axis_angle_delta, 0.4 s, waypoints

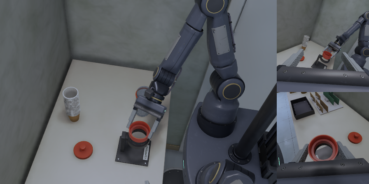R 365 1 967, 27 73 -63, 94 -35 0, 79. L 372 299 1115, 30 -95 -7, -91 -30 28, 110. Base. Camera 353 633 1968, 3 -63 -78, -99 -14 7

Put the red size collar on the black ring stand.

right position: 0.1 -0.1 -2.1; rotation: -0.28 -0.95 -0.10 0.4; gripper: 7.3
left position: 0.1 0.0 0.0
base: 0.0 0.0 0.0
